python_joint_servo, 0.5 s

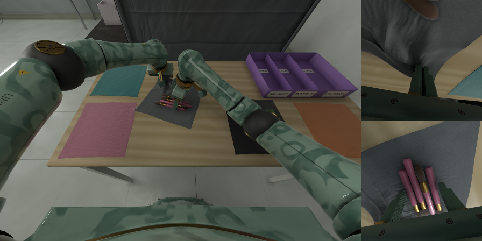R joints 67 3 -50 75 89 -121 25, 573 11 25, 7 20 -98, -93 37 2, 66. L joints 103 7 -116 52 101 -62 64, 726 90 32, 43 0 -90, 8 100 4, 3. Torso joints 225. Base. Head 0 57. Camera 187 0 464, 54 0 -84, 0 -100 0
right.servo_j([1.177, 0.051, -0.880, 1.314, 1.549, -2.106, 0.439])
right.gripper.move(0.066)
left.servo_j([1.806, 0.120, -2.021, 0.913, 1.771, -1.076, 1.121])
left.gripper.move(0.003)
torso.move(0.225)
base.move(0.000, 0.000, 0.000)
head.move(-0.002, 0.999)

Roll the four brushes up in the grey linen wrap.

right.servo_j([1.201, 0.100, -0.877, 1.460, 1.692, -2.245, 0.608])
right.gripper.move(0.053)
left.servo_j([1.773, 0.102, -2.018, 0.864, 1.756, -1.053, 1.095])
left.gripper.move(0.025)
head.move(-0.005, 0.998)
